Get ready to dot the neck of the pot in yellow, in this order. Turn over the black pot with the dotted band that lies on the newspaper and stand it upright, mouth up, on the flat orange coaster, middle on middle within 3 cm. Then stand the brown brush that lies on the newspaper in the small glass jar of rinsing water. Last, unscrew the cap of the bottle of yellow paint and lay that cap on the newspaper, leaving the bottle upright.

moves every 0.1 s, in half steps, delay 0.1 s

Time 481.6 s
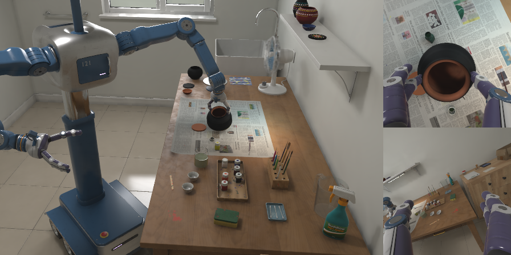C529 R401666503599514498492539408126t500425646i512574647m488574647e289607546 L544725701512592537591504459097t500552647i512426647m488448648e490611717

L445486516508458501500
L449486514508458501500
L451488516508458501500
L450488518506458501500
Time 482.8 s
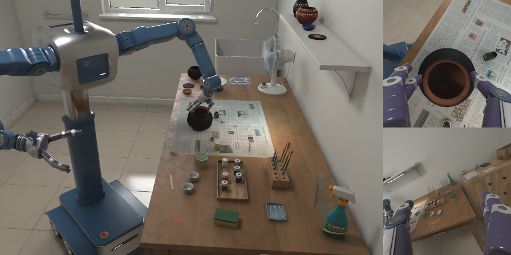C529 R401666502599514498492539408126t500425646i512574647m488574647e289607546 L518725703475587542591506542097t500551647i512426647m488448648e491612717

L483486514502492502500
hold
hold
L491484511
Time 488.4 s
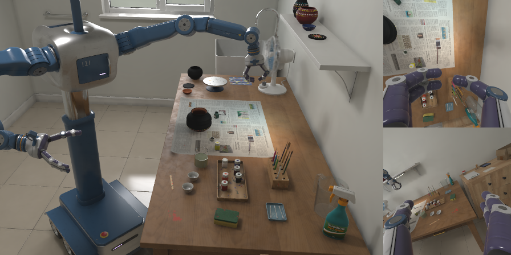C529 R401666502599514498492539408126t500425646i512574647m488574647e289607546 L586663659520598503597481483018t500518629i512483631m488484630e493598681

R481496508 L477502513
R481502508e562474475 L477508513e510556463
R483512508e560484477 L479516510e510568463
R483520506e560494477 L479526510e510576463
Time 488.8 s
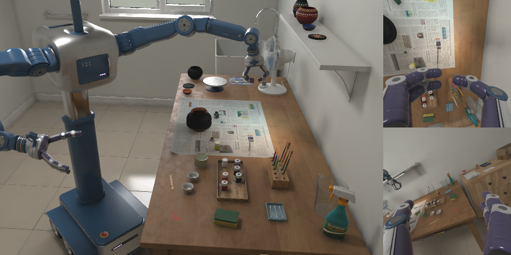C529 R401669503599514498492539408126t500425646i512574647m488574647e290609546 L586665659520598503597481483018t500518629i512483631m488484630e493600681

R483526506e560500477 L479534510e510580463
R483532506e562504475 L479540510e510584465
R483538508e567504472 L479544510e510586465
R483542508e569504472 L479546510e510586465
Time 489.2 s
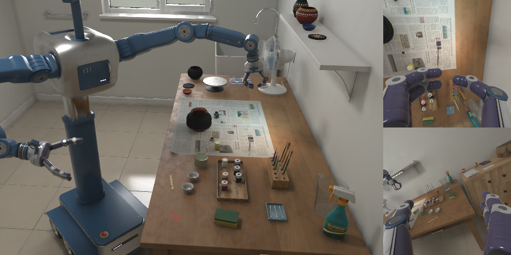C529 R400677502599514498492540409126t500425646i512574647m488574647e291616545 L586674659520598503597481483018t500518629i512483631m488484630e493608681

R485538506e568506474 L481544510e510586465
R485536506e562510477 L481542510e510588465
R485532506e558510477 L481538510e508584465
R485532506e560510477 L479538510e508582467
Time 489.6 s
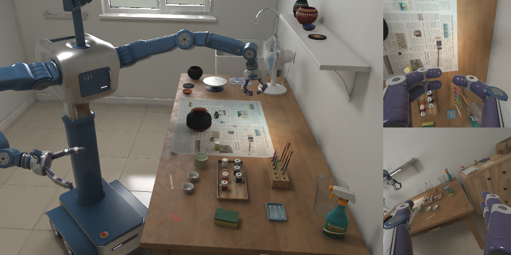C529 R401687503599514498492540409126t500425646i512574647m488574647e292624545 L586684659520598503597481483018t500518629i512483631m488484630e493617680

R485532506e558512479 L479536510e508584467
R485534506e556514480 L481538510e508586465
R485536506e558514477 L481540510e508586465
R485534506e558512477 L481540510e508586467
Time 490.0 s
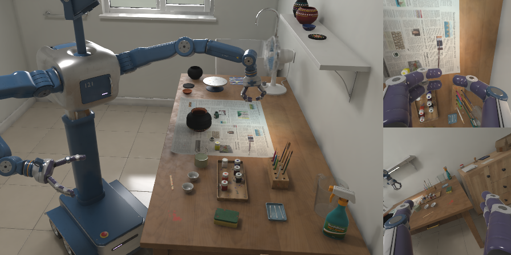C529 R400695503599514498492540408126t500425646i512574647m488574647e292631545 L586691659520598503597481483018t500518629i512483631m488484630e493624680

R485532506e556512480 L481538510e508584467
R487530506e556512480 L481536510e508584467
R487534506e558512477 L481538510e508582467
R487534506e558514477 L481540508e508584467
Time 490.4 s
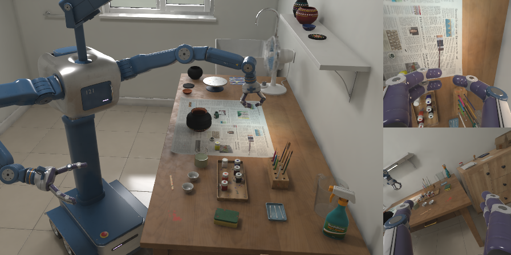C529 R400703502599514498492540408126t500425646i512574647m488574647e292639545 L586700659520598503597481483018t500518629i512483631m488484630e493633680

R487532506e554516480 L481538508e508584467
R487536506e554518480 L481540508e509584469
R485538506e556518480 L481542510e509584469
R485538506e556516480 L481542510e509586469
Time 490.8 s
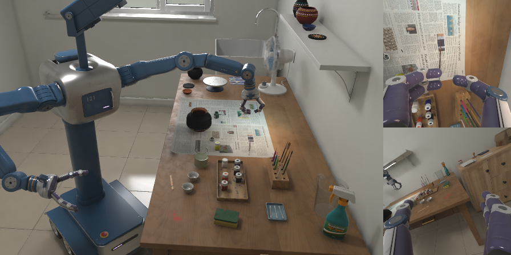C529 R400714503599514498492540408126t500425646i512574647m488574647e293650544 L586711659520598503597481483018t500518629i512483631m488484630e493645680

R487532506e554516480 L483538508e509582469
R489532505e554514480 L483538508e509580469
R487534506e552516480 L481538508e509582469
R487534506e552516480 L483538508e507580471
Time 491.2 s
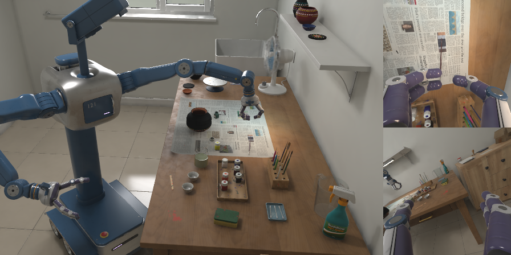C529 R400722503599514498492540408126t500425646i512574647m488574647e293659544 L586719659520598503597481483018t500518629i512483631m488484630e493654680

R487534506e552516480 L483538508e507580471
R487532506e552516480 L481538508e507580471
R487532506e550518482 L481538508e507580471
R489532505e552516480 L483536508e507578471
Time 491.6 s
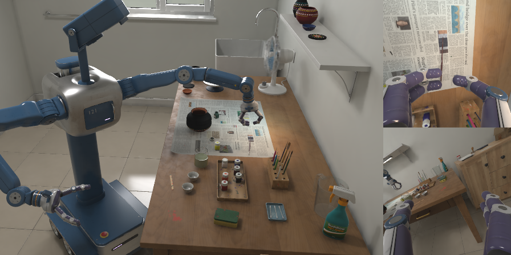C529 R400730503599514498492540409126t500425646i512574647m488574647e293665544 L586727659520598503597481483018t500518629i512483631m488484630e493661679

R489534505e552516480 L483538508e507580471
R489534505e552516480 L483540508e507578473
R488532503e550518482 L483538508e507578473
R488530503e546520483 L483534508e507578473
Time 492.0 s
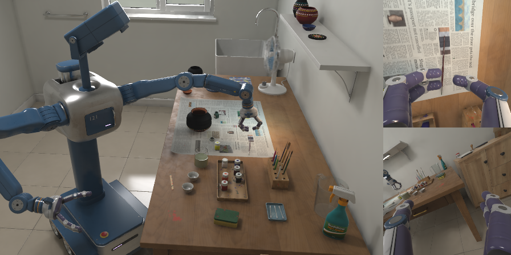C529 R400738503599514498492540409126t500425646i512574647m488574647e293674544 L586735659520598503597481483018t500518629i512483631m488484630e493669679

R489528505e541522485 L483532508e507580471
R489522505e539516486 L483524508e507574471
R487514506e543504485 L483518508e507562473
R487506506e546490483 L483510506e507548473
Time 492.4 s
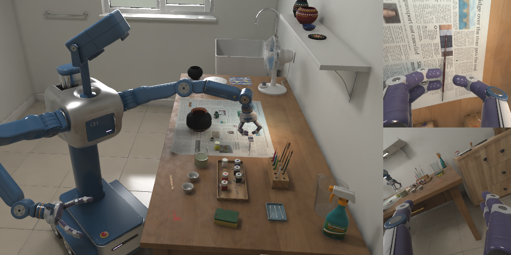C529 R401745502599514498492540409126t500425646i512574647m488574647e292682545 L586742659520598503597481484018t500518629i512483631m488484630e493678679

hold
hold
L483510510
L485522512500500498500
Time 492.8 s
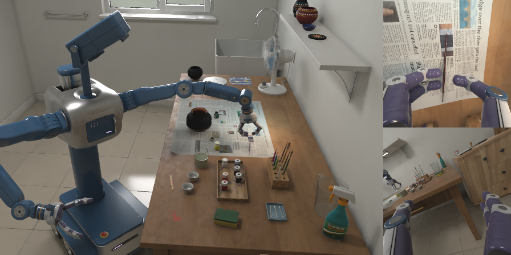C529 R400746502599514498492540409126t500425646i512574647m488574647e292684545 L586743659520598503597481484018t500518629i512483631m488484630e493680679

L487536514
L489542513500500498500
L489542513
L487534512502500498500
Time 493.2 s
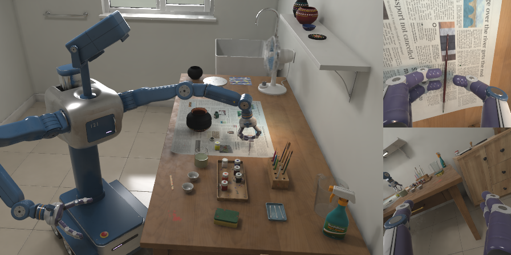C529 R400746502599514498492540409126t500425646i512574647m488574647e292684545 L587751660520598503597480483018t500518629i512483631m488484630e494682679

L485522508
L483514506
L483510506500500498500
L485506508
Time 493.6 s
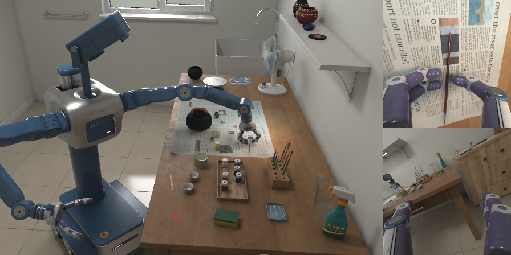C529 R400746502599514498492540409126t500425646i512574647m488574647e292684545 L587756660521598503596480483018t500518629i512483631m488484630e495684679

Lm500499501
L487502508
hold
hold
L485504508t500495500i500505500m500503501
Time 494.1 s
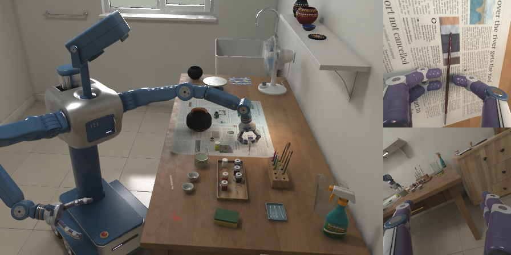C529 R400746502599514498492540409126t500425646i512574647m488574647e292684545 L587756660522598503596479482018t500518630i512483631m488484629e495684680

Lm500504501
L487504508t500495500i500505500
Lt500496500i500505500m500504501
Lt500497500i500505500
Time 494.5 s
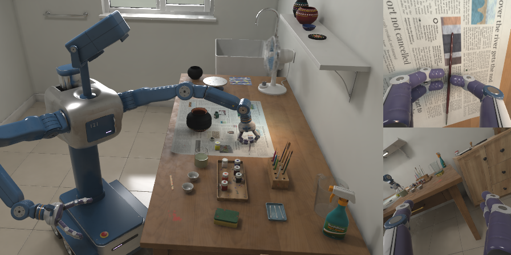C529 R400746502599514498492540409126t500425646i512574647m488574647e292684545 L586756661521598503596479482007t500513630i512489631m488487630e494683680

Lt500497500i500505500m500504501
Lt500496500i500505500m500504501
Lt500496500i500505500m500504501
Lt500496500i500505500m500504501
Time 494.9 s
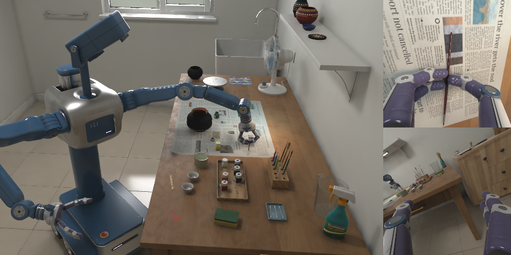C529 R400746503599514498492540409126t500425646i512574647m488574647e292684545 L586756661521598503596480482001t500509630i512493631m488490630e494683680

L489504507t500501499i500500499m500505500
L487500508t500498498i500503498m500501499
L487496508t500496497i500505497m500503498
L489488507t500495497
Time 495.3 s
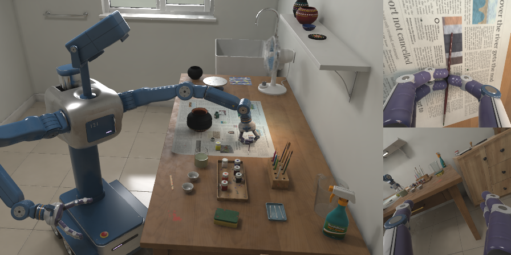C529 R400746502599514498492540409126t500425646i512574647m488574647e292684545 L587756660521598503596479482000t500510630i512494631m488493630e494683680

L487478508t500494497
L483468508500498500500i500506497m500503499
L479464508m500503498
L475464507t500494496
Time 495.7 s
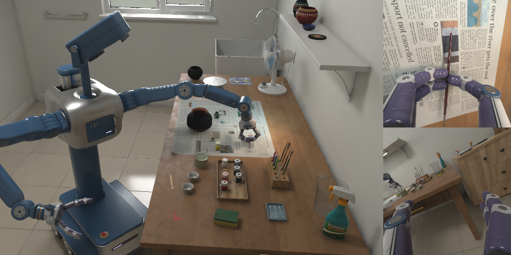C529 R400746502599514498492540409126t500425646i512574647m488574647e292684545 L587752661521598503596479483000t500509630i512494632m488493630e494682680

L475468509
L481480510
hold
hold
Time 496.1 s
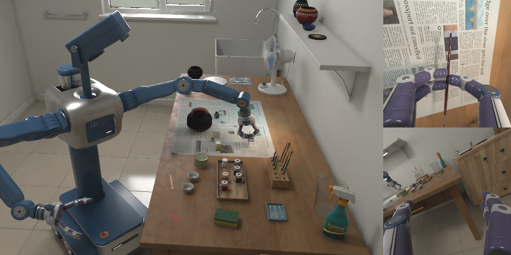C529 R400746503599514498492540409126t500425646i512574647m488574647e292684545 L585747661521598503596479483000t500509630i512494632m488493630e493677683

hold
hold
hold
hold
L485498506
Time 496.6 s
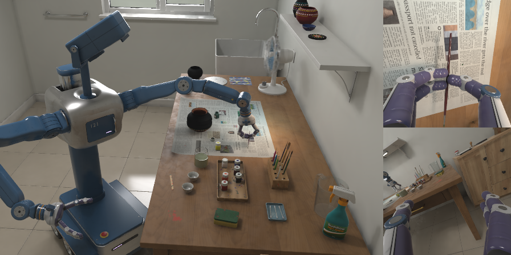C529 R400746502599514498492540409126t500425646i512574647m488574647e292684545 L585747661521598503596480483000t500509630i512494632m488492630e493677682

hold
hold
hold
hold
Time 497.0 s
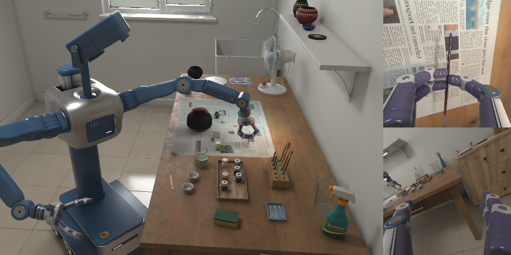C529 R400746502599514498492540409126t500425646i512574647m488574647e292684545 L584747661521598503596480483000t500509630i512494632m488492630e492676683

R489490505 L489494507
R489480505e546464483 L489484507e509522469
R487466506e546448483 L487470508e509506469
R487452506e544438483 L487456510e509494469
R487442506e537436486 L487446510e509490469
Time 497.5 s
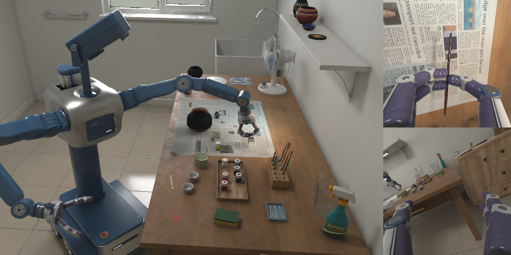C529 R401743502599514498492540409126t500425646i512574647m488574647e292681545 L585744661521598503596479483000t500509630i512494632m488492630e492673683

R487444508e537436486 L487448508e508492467
R485448508e542434483 L487454508e508492467
R485450506e546430483 L487456508e510494467
R487450506e548430480 L487456508e510494467
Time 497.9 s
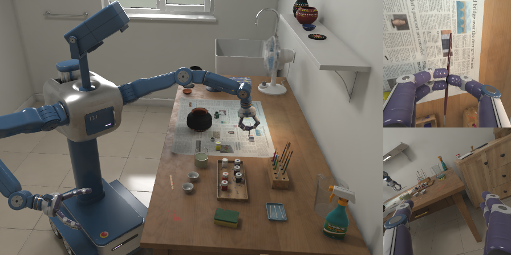C529 R401732502599514497492540408126t500425646i512574647m488574647e290673546 L585733661521598503596479483000t500509630i512494632m488492630e492664683

R487450506e548430480 L487456508e510494467
R485454508e550432480 L487460510e510496467
R485454508e550430480 L487458510e510496467
R485452508e550428480 L487456508e510494465
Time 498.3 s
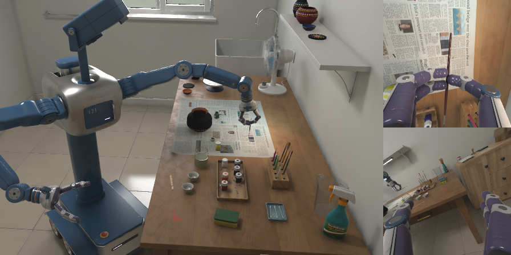C529 R401723502599514497492540408126t500425646i512574647m488574647e290664546 L585725661521598503596480483000t500509630i512494632m488492630e492655683

R485452508e550428480 L487456508e510494465
R485456506e556428478 L487460510e510496465
R485468506e562432475 L485472510e510504465
R485482508e560450475 Le510520465
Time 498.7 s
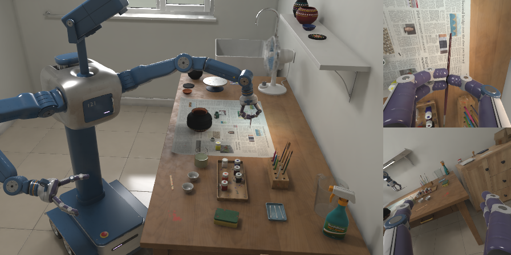C529 R401714502599514498492539408126t500425646i512574647m488574647e291653545 L585715661521598503596479483000t500509630i512494632m488492630e492644684

hold
hold
hold
L487494510i500507495
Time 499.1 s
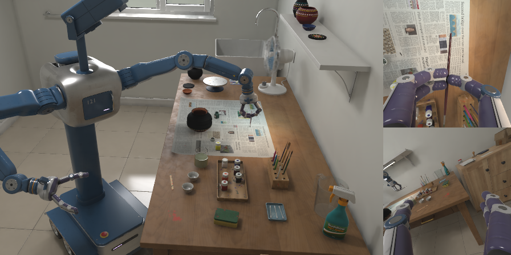C529 R401714503599514498492540409126t500425646i512574647m488574647e291653545 L585715661521598503596480483000t500509630i512494632m488492630e492643684

L485494508
L477492497508504497500
L470488483517510494500
L456478465531518490500
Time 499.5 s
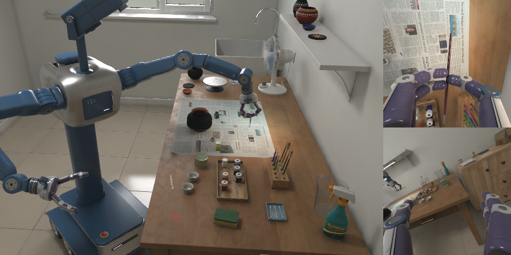C529 R401713503599514498492540408126t500425646i512574647m488574647e291653545 L584714660522597504596479481000t500509630i512494632m488492630e492642684

L442472450541526485500
L437470443546532481500
L437472441550538478500
L439476445546542477500
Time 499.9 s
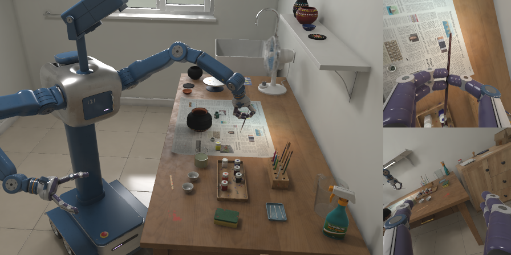C529 R401713503599514498492540408126t500425646i512574647m488574647e291653545 L574709649535590525587478457000t500509630i512494632m488493630e485629677

L441480444541544475500
L441480444539546473500
L439480443537550474500
L439482443531554474500
